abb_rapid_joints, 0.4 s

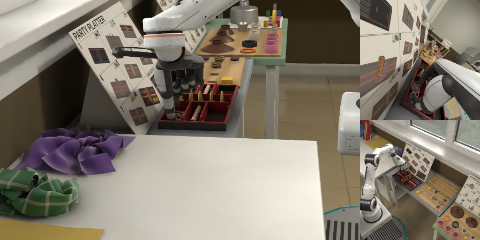R joints -41 40 76 -76 116 93, 592 247 774, 2 -18 -98, 11 -98 18, 29, tips 21 31 177, 22 102 178, 9 61 105, -14 59 92, -31 57 82. Torso joints 316. Base. Camera 168 1582 1266, 27 -89 -35, -96 -28 -4
MoveAbsJ [-40.5,40.1,75.8,-75.9,115.5,93.3], vmax, fine, tool0;
g_MoveTo 29.1;
Set_thumb [21.5,31.0,176.9];
Set_index [21.6,101.6,178.1];
Set_middle [8.9,61.2,105.2];
Set_ring [-14.2,58.6,91.9];
Set_little [-31.1,57.3,82.5];
Set_torso [316.5];
Set_base [0.0,0.0,0.0];

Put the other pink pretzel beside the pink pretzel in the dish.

MoveAbsJ [-40.6,43.3,71.0,-80.0,123.6,90.8], vmax, fine, tool0;
g_MoveTo 29.2;
Set_thumb [20.8,31.1,177.0];
Set_index [21.4,101.2,178.1];
Set_middle [9.0,61.5,105.1];
Set_ring [-14.2,57.6,92.9];
Set_little [-30.1,55.8,84.1];
Set_base [-0.1,0.0,0.0];
